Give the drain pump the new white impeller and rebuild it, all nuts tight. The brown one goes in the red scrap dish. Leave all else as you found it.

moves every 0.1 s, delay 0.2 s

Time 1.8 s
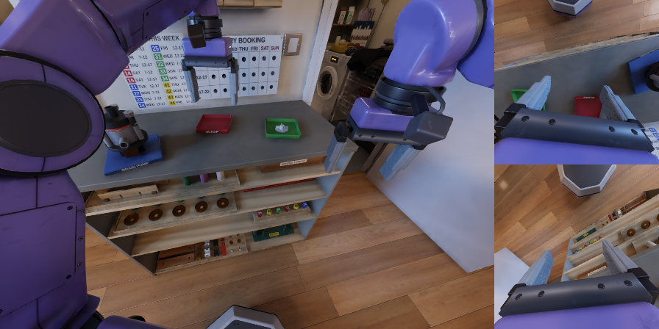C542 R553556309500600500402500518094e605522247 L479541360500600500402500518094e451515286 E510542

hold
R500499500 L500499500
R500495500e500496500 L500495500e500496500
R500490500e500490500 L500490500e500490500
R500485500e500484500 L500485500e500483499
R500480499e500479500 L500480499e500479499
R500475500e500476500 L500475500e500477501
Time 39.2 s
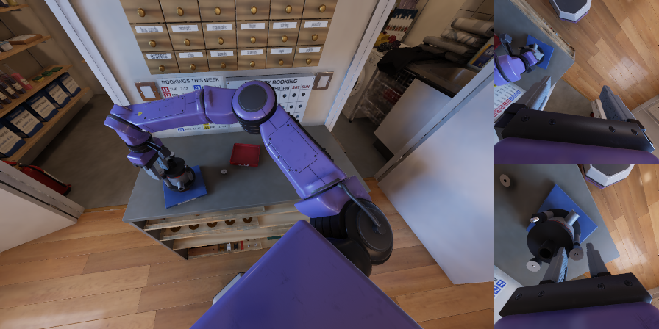C551 R423619342500600500474500403038e505549333 L389539300500600500423500436094e427513231 E460550

hold
hold
R500500499500495500500
R500500499500475500500
R500500499500451500500
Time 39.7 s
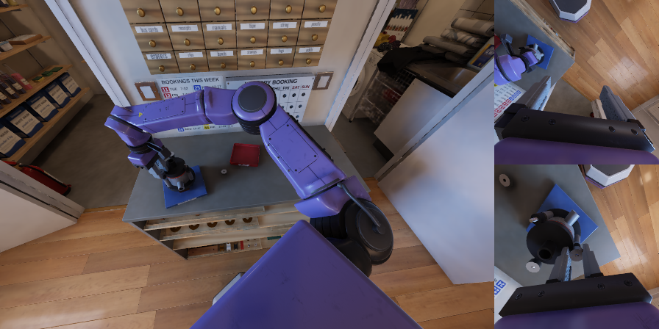C551 R423620342500600500474500403024e505550333 L389539300500600500423500436094e427513231 E460550

R500500499500433500500
R500500499500427500500
R500500499500426500500e500498499
R500500499500426500500
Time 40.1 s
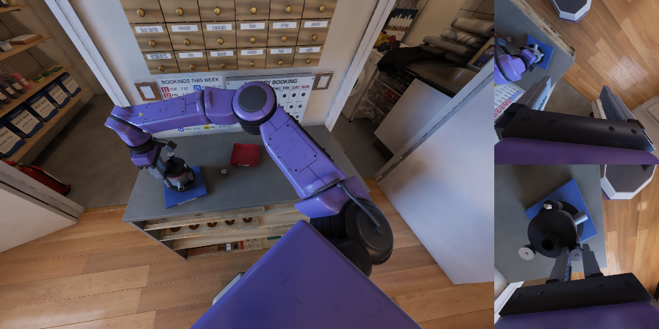C551 R423620342500600500520500402024e505550333 L389539300500600500423500436094e427513231 E460550

R500500499500426500500
R500500499499426500500
R500500499499426500500
R500500499500426500500
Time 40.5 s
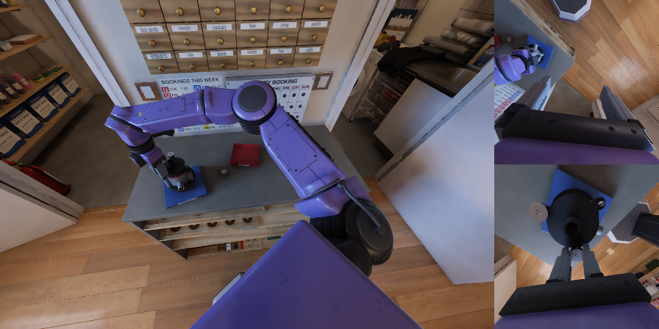C551 R423620342500600500589500454024e505550333 L389539300500600500423500436094e427513231 E460550

R501500498500426500500
R501500498500426500500
R501499499500426500500
R501499499500425500500
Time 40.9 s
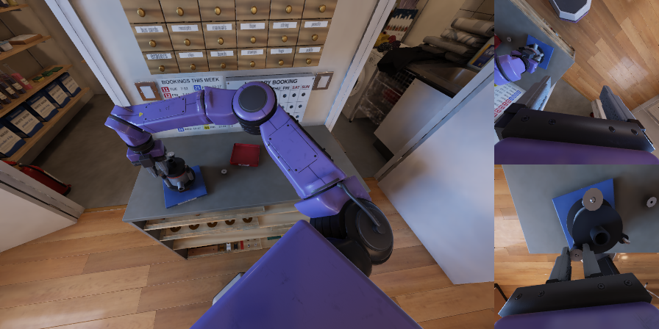C551 R423620342500600500592500540024e505550333 L389539300500600500423500436094e427513231 E460550

R501499499500425500500
R501499499500426500500
R501499499500426500500
R501499499500426500500
